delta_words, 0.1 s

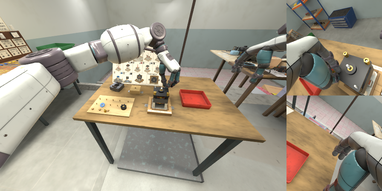R 488 200 427, 0 100 -1, 13 1 99, 90, tips 22 3 153, 34 113 155, 9 113 154. L 131 278 456, 1 100 1, -73 1 69, 0, tips 22 -49 152, 34 -67 155, 8 -68 154. Base. Head 4 38. Camera 419, 0 61 79, 100 0 0

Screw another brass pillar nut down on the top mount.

R right 0 tipaway 0 open 1t500500500i500500500m500500500 L right 1 down 1 cw 28 tipleft 1t500495498i499506498m500503498 B500500500
